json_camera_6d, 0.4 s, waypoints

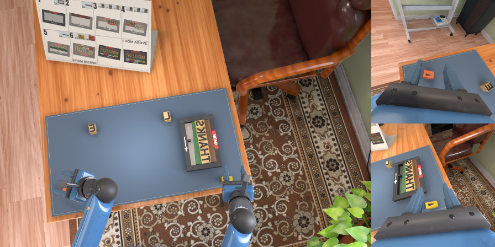R 165 162 1390, -2 -57 82, 100 -2 1, 48. L -408 199 1359, -76 0 65, 26 -92 30, 54. Base. Camera 2211, 0 -32 -95
{"right": {"position": [0.165, 0.162, 1.390], "rotation": [-0.013, -0.824, -0.566, 1.000, -0.024, 0.011], "gripper": 0.048}, "left": {"position": [-0.408, 0.199, 1.359], "rotation": [-0.596, -0.399, -0.697, 0.259, -0.917, 0.304], "gripper": 0.054}, "base": [0.000, 0.000, 0.000]}

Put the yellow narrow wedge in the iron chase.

{"right": {"position": [0.149, 0.180, 1.405], "rotation": [-0.070, -0.832, -0.551, 0.993, -0.109, 0.039], "gripper": 0.054}, "left": {"position": [-0.416, 0.203, 1.364], "rotation": [-0.594, -0.387, -0.705, 0.235, -0.922, 0.308], "gripper": 0.054}, "base": [0.000, 0.000, -0.001]}
